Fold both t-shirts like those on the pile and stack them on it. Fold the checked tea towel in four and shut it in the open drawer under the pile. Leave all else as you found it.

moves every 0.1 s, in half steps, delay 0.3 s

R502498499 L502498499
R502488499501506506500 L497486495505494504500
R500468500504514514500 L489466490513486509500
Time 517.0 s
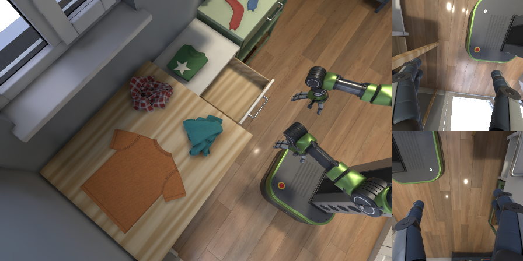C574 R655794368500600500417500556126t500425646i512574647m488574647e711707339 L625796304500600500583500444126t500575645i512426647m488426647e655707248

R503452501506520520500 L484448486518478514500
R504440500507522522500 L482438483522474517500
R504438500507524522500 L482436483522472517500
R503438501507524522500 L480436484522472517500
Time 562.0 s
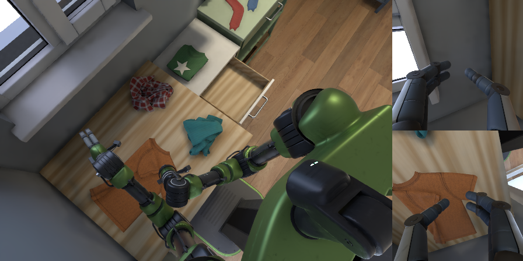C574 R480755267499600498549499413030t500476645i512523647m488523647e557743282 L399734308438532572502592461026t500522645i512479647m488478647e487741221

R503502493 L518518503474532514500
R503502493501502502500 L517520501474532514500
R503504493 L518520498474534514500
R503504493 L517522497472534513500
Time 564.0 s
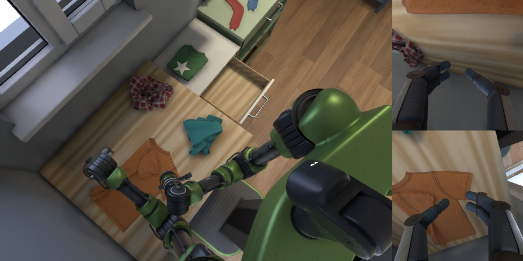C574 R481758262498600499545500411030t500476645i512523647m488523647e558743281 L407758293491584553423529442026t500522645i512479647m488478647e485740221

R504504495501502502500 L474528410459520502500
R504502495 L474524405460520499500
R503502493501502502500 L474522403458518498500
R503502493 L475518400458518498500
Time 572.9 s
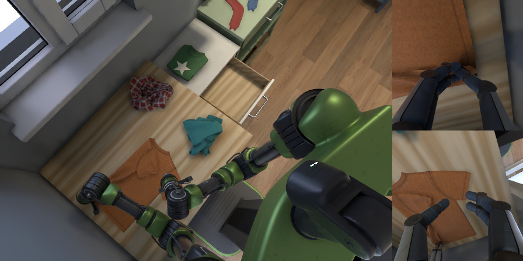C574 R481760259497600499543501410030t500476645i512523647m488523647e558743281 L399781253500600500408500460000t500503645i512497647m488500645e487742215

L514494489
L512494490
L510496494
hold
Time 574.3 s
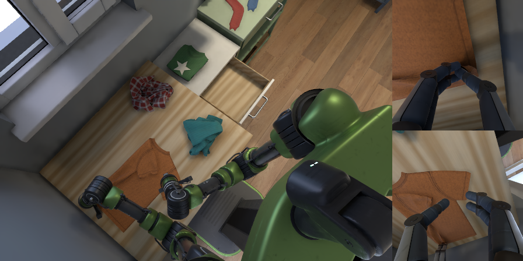C574 R481760259497600499543501410030t500476645i512523647m488523647e558743281 L402780249500600500410500456000t500503645i512497647m488500645e490743212

L508506486498484501500
L509512487500486500500
L510514489500488500500
L508514490500488500500t500476485i500521489m500515491
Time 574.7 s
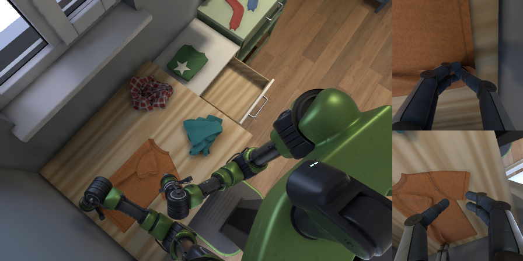C574 R481760259497600499543501410030t500476645i512523647m488523647e558743281 L403780246500600500416500445000t500503645i512497647m488500645e490743212

Lt500487491i500511493m500506495
L503504498t500507498i500492498m500489500
Lt500516500i500480500m500483501
Lt500524502m500478502
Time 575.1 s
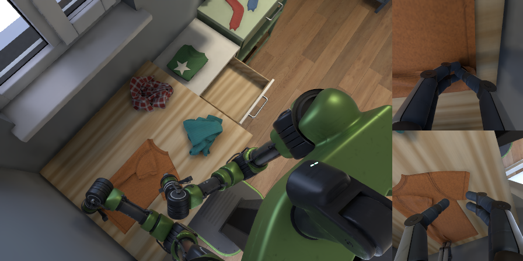C574 R481760259497600499543501410030t500476645i512523647m488523647e558743281 L404783244500600500421500439000t500503645i512497647m488500645e491743211

Li500482501m500481502
Lt500511501i500491500
hold
Lm500498500
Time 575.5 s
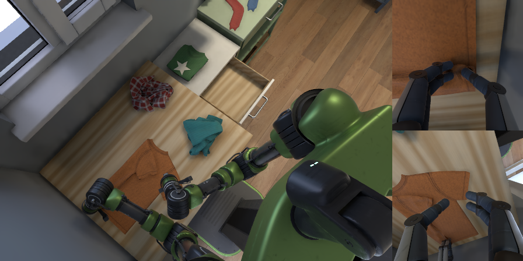C574 R481760259497600499543501410030t500476645i512523647m488523647e558743281 L404783244500600500421500439021t500520645i512481647m488483646e492743211

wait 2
L506474499
L511452495
L515440490
L522444486t500498500i500503500m500503500
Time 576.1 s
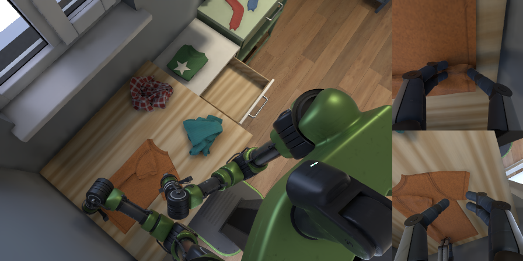C574 R481760259497600499543501410030t500476645i512523647m488523647e558743281 L404783244500600500421500439035t500526645i512474646m488474647e492743211

L532454475500496500500t500495499m500504499
L541464467500492500500t500498500m500502500
L550476459500490500500t500494498i500504499m500504499
L557482455500490500500t500501500i500500501m500500501
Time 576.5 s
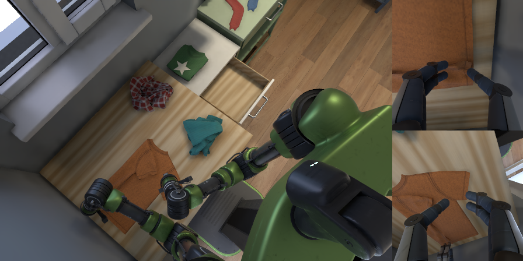C574 R481760259497600499543501410030t500476645i512523647m488523647e558743281 L406775243500600500421500439034t500526645i512475646m488475647e492743211

L559486451500490500500
L561488450500490500500t500503501
L560488448500488500500
L560488448499488498500
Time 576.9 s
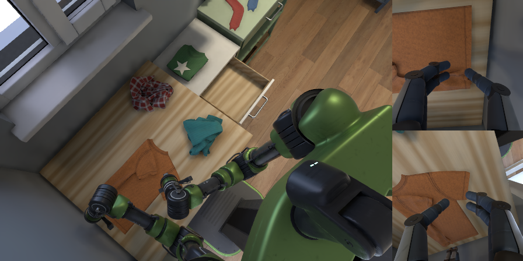C574 R481760259497600499543501410030t500476645i512523647m488523647e558743281 L414770236499600500424500435026t500522644i512478646m488478646e498744207

L561488450499488498500i500500499
L556488453499490498500
L541490467
hold
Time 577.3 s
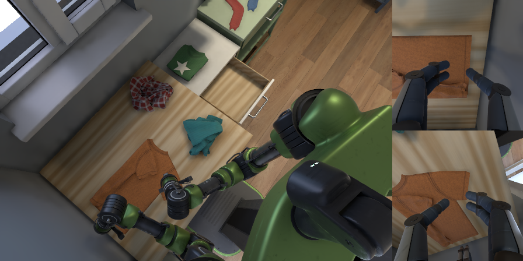C574 R481760259497600499543501410030t500476645i512523647m488523647e558743281 L424768227499600500429500430030t500524645i512477647m488477647e508745202

hold
L503500501500500500500
hold
R503502501 L502502499
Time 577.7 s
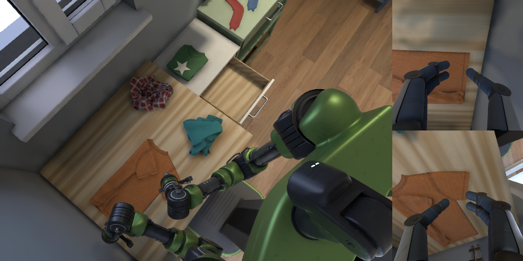C574 R481760259497600499543501410030t500476645i512523647m488523647e558743281 L432766220500600500432500427030t500524645i512477646m488477647e515744198

R503514498500502500500 L503510498500498500500
R505530497499504498500 L505520497500496500500
R506542494501506497500 L507528496
R506548494501506497500 L507532493500496500500
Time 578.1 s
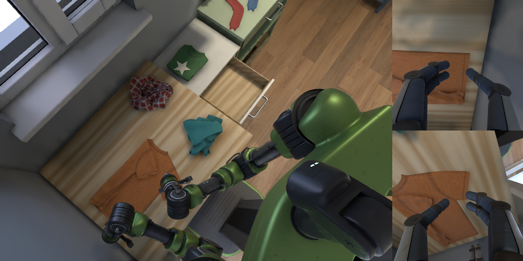C574 R481760260497600499543501410030t500476645i512523647m488523647e558743281 L432767221500600500432500427030t500524645i512477646m488477647e515744198

R505548492500506500500 L507534493501496502500
R505546492500506500500 L507532493501496502500
R506544494499506498500 L506530494498496501500
R504540495 L506528494498496501500
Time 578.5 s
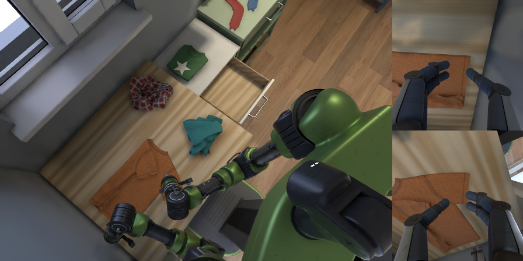C574 R481767259499600500541500409030t500476645i512523647m488523647e559743281 L432771220500600500433500425030t500524645i512477646m488477647e517744197

R503536498 L505524497
R503530498500502500500 L503520498
R504522500 L504516500
R503518498 L504514500
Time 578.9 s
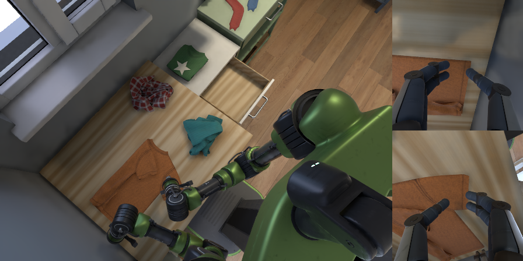C574 R482775258500600500538500407030t500476645i512523647m488523647e561743282 L433777219500600500435500424030t500524645i512477646m488477647e520743196

R502516499 L503514501
R502516499 L500512500
R501516502 L502512499
R503516501 L502512499
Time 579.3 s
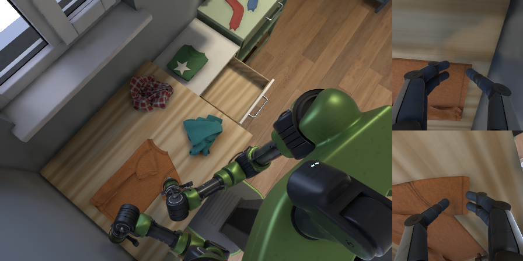C574 R482779257500600500537500407030t500476645i512523647m488523647e562744282 L433780218500600500436500423030t500524645i512477646m488477647e521743196

R503512501
L503504501
hold
hold
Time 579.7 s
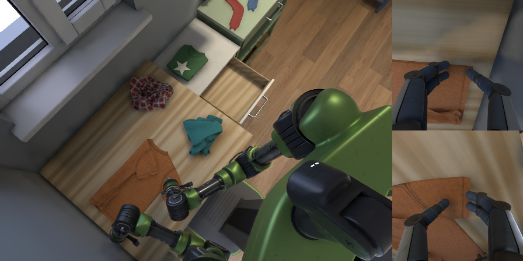C574 R482783257500600500537500407030t500476645i512523647m488523647e562744283 L433783218500600500436500423030t500524645i512477646m488477647e521743195

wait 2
R502500499 L502500499
R502502499 L502502499
R502504499 L503504501
R501504502 L503504501
R501506502 L503504501
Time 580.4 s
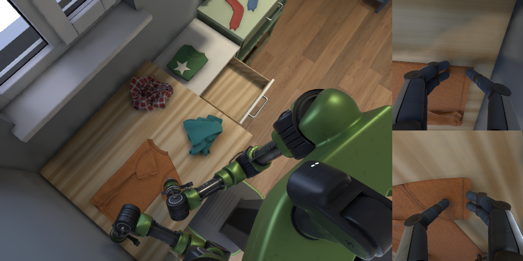C574 R482783257500600500537500407030t500476645i512523647m488523647e562744283 L433784218499600500436500423030t500524645i512477646m488477647e522743195

R503506501 L502504499
L502506499
R503504501t500503499i500498499m500497499 L503506501t500498500i500502500m500503499
R501506502t500510497i500492498m500492498 L504506502t500490497i500507498m500509497
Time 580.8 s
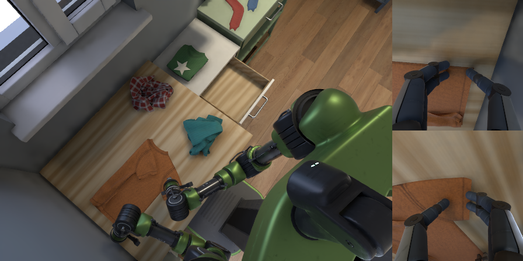C574 R482784257500600500537500407030t500476645i512523647m488523647e562744283 L433784218499600500436500423030t500524645i512477646m488477647e522743195

R500506504t500518494i500486496m500486496 L504504502t500482493i500514496m500515495
R499504506t500524489i500481493m500481493 L504502502t500476489i500519493m500520493
R499502506t500520491i500483494m500483494 L504500502t500481491i500516494m500517494
R499500506t500512495i500488496m500488496 L505500504t500488495i500512496m500512496
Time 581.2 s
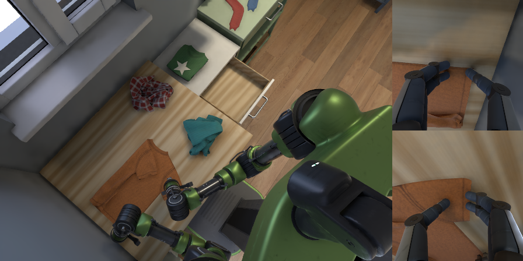C574 R482785257500600499537500407028t500477645i512522646m488522646e563744283 L433785218499600500436500423029t500524645i512478646m488478646e522743195

R500500504t500508497i500491497m500490497 L505502504m500510497
R500502504i500491497 L505502504t500494499i500506499m500509497
R500504504t500510496i500489496m500489496 L505504504t500492498i500507498m500511496
R500504504t500511495 L505504504i500508497
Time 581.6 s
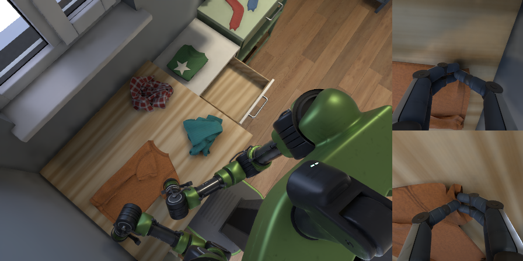C574 R481786258500600499537500407000t500496638i512508642m488508642e563744283 L434786219500600500436500423000t500502637i512495641m488494642e522743195

R500504504i500489496m500489495 L504504502t500491496i500509497m500511496
R500504504t500512494i500488495m500488495 L504504502t500490495i500510496
R500504504 L504504502
R500504504 L505504504m500510496
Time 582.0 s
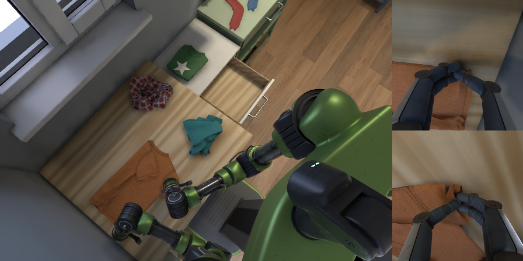C574 R481786259500600499537500407000t500496639i512507643m488507643e563744283 L434786220499600500436499423000t500501638i512496642m488497642e522743194

R500504504 Lt500489495m500510496
R500504504 Li500510496
Lm500510496
R502502503m500487495 Lt500488494m500511495
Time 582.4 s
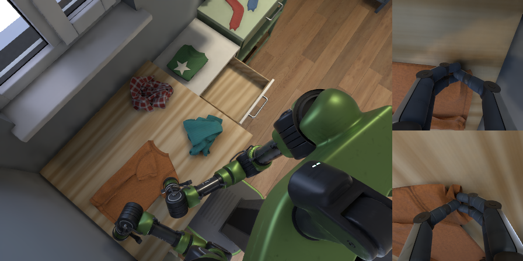C574 R481786259500600499537500407000t500496639i512507643m488507643e563744283 L435786220499600500436499423000t500501639i512497642m488498642e522743194

Li500511495
L503504501
Rt500513494i500487495
Lm500512495
Rm500487494
Rt500514493
R501500502i500486494 L501502502t500487493
R499492503502498499500m500486494 L499496503i500511494
R496482505502496499500m500486493 L498490504
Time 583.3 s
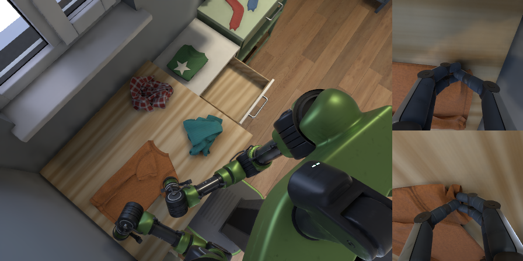C574 R481786260499600499537500407000t500496640i512506644m488506644e563744284 L435786220499600500436499423000t500501640i512498643m488499643e522743194

R494472506t500515492m500485493 L496486505m500512494
R492466510501494502500i500486493 L496480505t500487493
R490464511501492502500 L494478506m500513493
R487462513501490502500 L493476507i500512494
R483460515501488502500 L489476509
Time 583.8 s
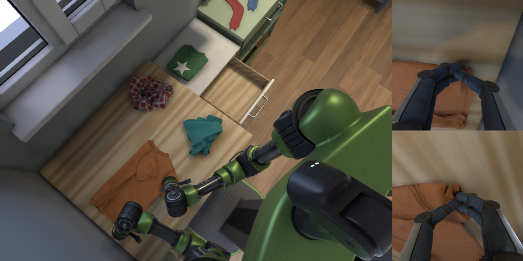C574 R480783261500600500538500408000t500496641i512506644m488506644e562744283 L434785221499600500436500423000t500501640i512498643m488498644e521743195

R478460518501488502500 L486476511
R476462522503486501500 L484476512
R474462526503484501500 L483476515t500487493
R470464528504480502500 L482476516
